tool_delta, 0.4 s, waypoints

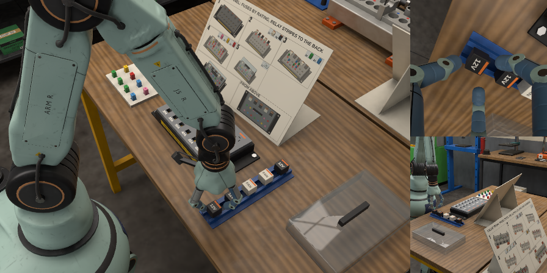R 20 790 488, 1 100 0, 81 -1 58, 47, tips 0 -32 147, 27 16 147, -27 16 146. Base. Camera 861, 0 76 66, 100 0 0

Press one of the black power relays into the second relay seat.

R499500507500500501501t500500500i500500500m500500500
